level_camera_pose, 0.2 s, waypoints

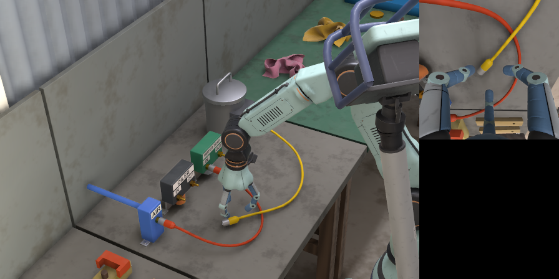R 7 1274 1399, -6 100 -1, 44 2 -90, 58, tips 0 -37 147, 32 19 146, -32 19 146. Base. Camera 1347, -3 60 80, 100 5 0
R502819600494600499544502410058t500500500i500500500m500500500 B500500500

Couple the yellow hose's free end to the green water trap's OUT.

R502819600494600499544502410053t500505500i497498500m503498500
